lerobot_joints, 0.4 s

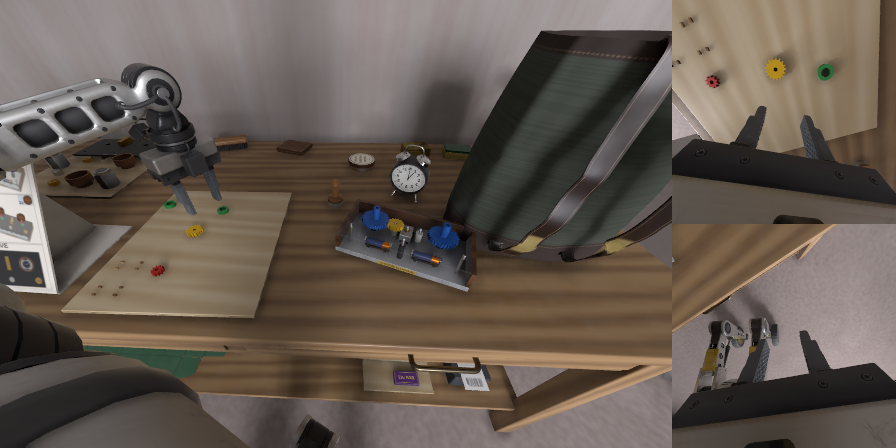R joints 129 73 -109 124 109 -98 42, 329 -291 946, 0 0 -100, 16 -99 0, 44. L joints 101 90 -92 104 -88 98 -83, 352 469 882, 1 0 -100, 99 -13 1, 49. Torso joints 291. Base. Head 27 41. Camera 115 38 1172, 67 34 -66, 45 -89 0
{"right_j1.pos": 128.6, "right_j2.pos": 72.6, "right_j3.pos": -109.2, "right_j4.pos": 124.4, "right_j5.pos": 109.4, "right_j6.pos": -98.5, "right_j7.pos": 42.2, "right_grip.pos": 40, "left_j1.pos": 101.2, "left_j2.pos": 90.0, "left_j3.pos": -92.4, "left_j4.pos": 104.1, "left_j5.pos": -87.9, "left_j6.pos": 98.1, "left_j7.pos": -83.0, "left_grip.pos": 44, "t1.pos": 291.0, "forward.pos": 0.0, "left.pos": 0.0, "turn_left.pos": 0.0, "pan.pos": 27.0, "tilt.pos": 41.0}

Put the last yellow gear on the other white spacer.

{"right_j1.pos": 128.6, "right_j2.pos": 72.6, "right_j3.pos": -109.3, "right_j4.pos": 124.5, "right_j5.pos": 109.4, "right_j6.pos": -98.5, "right_j7.pos": 42.1, "right_grip.pos": 40, "left_j1.pos": 96.6, "left_j2.pos": 96.2, "left_j3.pos": -94.7, "left_j4.pos": 100.7, "left_j5.pos": -90.5, "left_j6.pos": 91.7, "left_j7.pos": -96.2, "left_grip.pos": 44, "t1.pos": 291.0, "forward.pos": 0.0, "left.pos": 0.0, "turn_left.pos": 0.0, "pan.pos": 26.9, "tilt.pos": 41.0}
